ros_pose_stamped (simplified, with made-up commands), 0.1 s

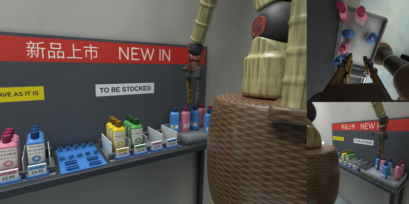R 451 -374 203, 0 1 -100, -99 13 0, 38. Base. Camera -35 662 368, 58 -80 -16, -81 -59 0
pose: {position: {x: 0.4505, y: -0.3741, z: 0.2027}, orientation: {x: -0.661, y: 0.751, z: 0.002, w: 0.003}}
gripper: {position: 0.0375}
base: {forward: 0.0000, left: 0.0000, turn_left: 0.000}

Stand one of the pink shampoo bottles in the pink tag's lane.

pose: {position: {x: 0.4372, y: -0.4304, z: 0.2021}, orientation: {x: -0.586, y: 0.810, z: 0.002, w: -0.001}}
base: {forward: -0.0001, left: -0.0002, turn_left: 0.000}
